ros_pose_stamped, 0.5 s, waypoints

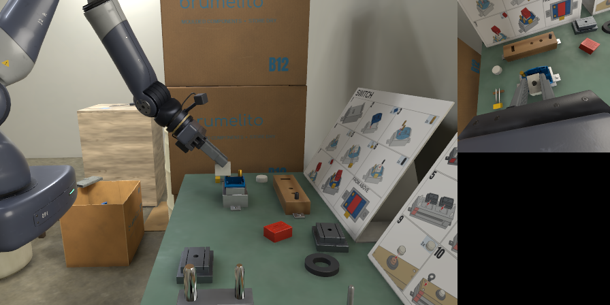R 511 181 105, 73 -6 -68, -3 -100 5, 26. Base. Camera 495 -627 329, 4 97 -25, 100 -4 -1
pose: {position: {x: 0.5107, y: 0.1809, z: 0.1049}, orientation: {x: 0.917, y: -0.003, z: 0.399, w: 0.029}}
gripper: {position: 0.0261}
base: {forward: 0.0000, left: 0.0000, turn_left: 0.000}

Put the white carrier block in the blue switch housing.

pose: {position: {x: 0.5401, y: 0.1801, z: 0.0950}, orientation: {x: 0.918, y: 0.002, z: 0.396, w: 0.033}}
gripper: {position: 0.0000}
base: {forward: 0.0001, left: 0.0001, turn_left: 0.000}
